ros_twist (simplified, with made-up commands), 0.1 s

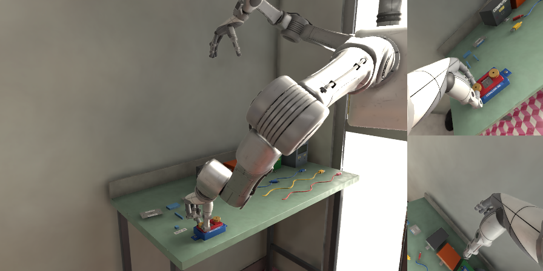R 619 11 563, 0 0 -100, 100 0 0, 104, tips 9 -10 133, 25 112 135, 7 113 135, -11 113 131. L 462 416 31, 0 0 -100, -91 42 0, 6, tips 17 -35 122, 19 -67 123, 7 -48 69, -11 -46 61. Camera -36 1087 522, 57 -79 -23, -82 -58 -2

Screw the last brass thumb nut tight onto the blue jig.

right_twist: {linear: {x: 0.000, y: 0.000, z: 0.000}, angular: {x: 0.00, y: 0.00, z: 0.00}}
right_gripper: {position: 0.104}
right_thumb: {thumb_x: 0.000, thumb_y: 0.000, thumb_z: 0.000}
right_index: {index_x: 0.000, index_y: 0.000, index_z: 0.000}
right_middle: {middle_x: 0.000, middle_y: 0.000, middle_z: 0.000}
right_ring: {ring_x: 0.000, ring_y: 0.000, ring_z: 0.000}
left_twist: {linear: {x: -0.005, y: 0.001, z: 0.009}, angular: {x: 0.00, y: 0.01, z: -0.16}}
left_gripper: {position: 0.000}
left_thumb: {thumb_x: 0.000, thumb_y: 0.000, thumb_z: 0.000}
left_index: {index_x: 0.000, index_y: 0.000, index_z: 0.000}
left_middle: {middle_x: 0.000, middle_y: 0.000, middle_z: 0.000}
left_ring: {ring_x: 0.000, ring_y: 0.000, ring_z: 0.000}
